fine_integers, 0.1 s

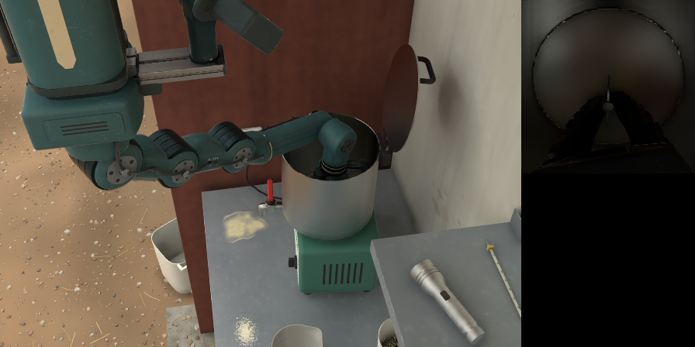R 474 241 222, -8 1 -100, 22 -98 -3, 12. Base. Camera 202 -898 1553, 6 69 -72, 99 -13 -4
47354,24138,22183,-31003,-3446,1222,1163,0,0,0

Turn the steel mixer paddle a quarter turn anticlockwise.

47662,23912,22208,-31029,-3457,1106,502,0,0,-1
